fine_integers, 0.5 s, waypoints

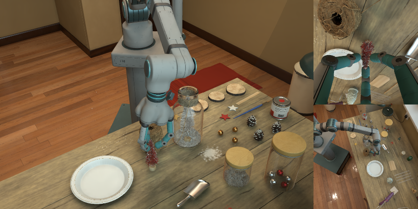R 722 216 123, 9 -12 -99, 76 65 0, 27, tips 0 -24 178, 20 11 178, -20 11 178. Camera 1519 426 889, -79 -18 -59, -20 98 -4
72205,21577,12291,12649,27251,-994,2686,0,-2427,17810,1975,1131,17766,-1970,1120,17795

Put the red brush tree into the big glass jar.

72202,21573,12302,12649,27252,-994,1318,0,-1604,17872,1451,862,17848,-1338,786,17876
